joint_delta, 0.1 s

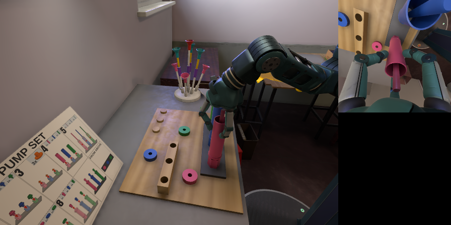R joints -44 6 110 -21 -81 -149, 382 237 190, 0 1 -100, -99 -17 0, 38, tips 0 -25 152, 26 15 152, -24 14 153. Torso joints 840. Base. Camera 278 686 549, 44 -70 -56, -85 -52 -2

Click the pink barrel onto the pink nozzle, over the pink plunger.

R494524542481426506501t500499499i501500499m499501499 B500500500
